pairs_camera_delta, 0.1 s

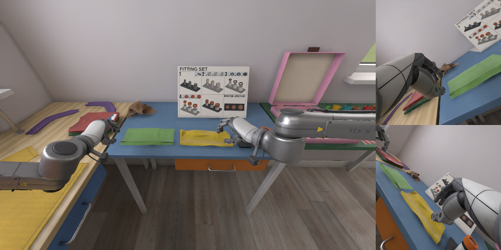R 149 43 579, -29 35 89, -44 -88 20, 30, tips 15 27 134, 25 73 136, 7 74 135, -11 43 71. L -312 43 589, 1 29 96, 0 96 -29, 26, tips 15 -30 134, 25 -71 135, 7 -72 135, -11 -44 72. Base. Head 0 38. Camera 1256, 0 -79 -62

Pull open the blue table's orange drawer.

R: position x=+19 y=+19 z=-4 rotation rx=+1.4 ry=-2.8 rz=+2.2 grip=-1 thumb thumb_x=+0 thumb_y=+0 thumb_z=+0 middle middle_x=+0 middle_y=+0 middle_z=+0 ring ring_x=+0 ring_y=+0 ring_z=+0 | L: position x=+0 y=+0 z=+0 rotation rx=+0.0 ry=-0.1 rz=+0.0 grip=-1 thumb thumb_x=+0 thumb_y=+0 thumb_z=+0 index index_x=+0 index_y=+0 index_z=+0 middle middle_x=+0 middle_y=+0 middle_z=+0 ring ring_x=+0 ring_y=+0 ring_z=+0 | base forward=+0 left=+0 turn_left=+0.0
